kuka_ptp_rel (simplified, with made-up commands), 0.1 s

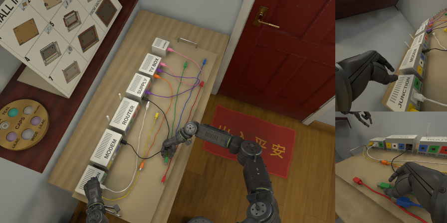R joints 44 50 -56 71 122 -57 -24, 528 -218 32, -36 61 -70, 86 51 0, 11, tips 13 23 104, 13 56 105, 5 36 62, -8 34 56, -18 33 50. L joints 96 42 -115 95 19 -20 83, 653 104 172, 41 -24 -88, -76 44 -47, 4, tips 13 -27 105, 13 -51 105, 6 -37 62, -8 -34 55, -18 -33 50. Torso joints 729. Base. Camera 309 81 1397, 26 -33 -91, -74 -67 3

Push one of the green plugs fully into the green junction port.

R: PTP_REL {A1 -0.06, A2 -0.04, A3 0.03, A4 0.09, A5 -0.10, A6 0.09, A7 0.09}
R: GRIP(11.4)
L: GRIP(4.1)
